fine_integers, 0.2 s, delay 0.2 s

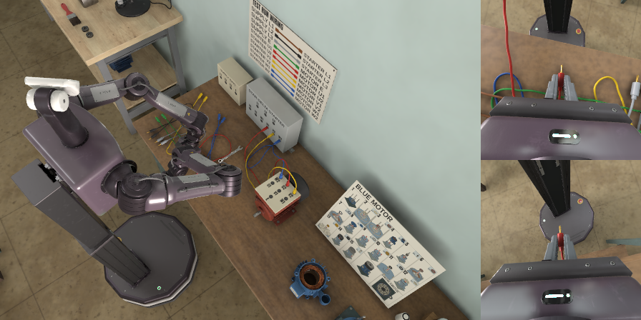R 196 -66 45, -48 12 -87, 37 93 -8, 11. L 382 17 15, -50 2 -87, 5 100 0, 12. Base. Camera -23 -751 1520, 35 34 -87, 69 -72 0
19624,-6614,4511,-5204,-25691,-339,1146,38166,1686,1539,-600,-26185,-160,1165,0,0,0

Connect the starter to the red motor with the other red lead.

19624,-6617,4521,-5206,-25690,-340,1,37595,1941,2161,-477,-26262,-181,17,-3,-6,2
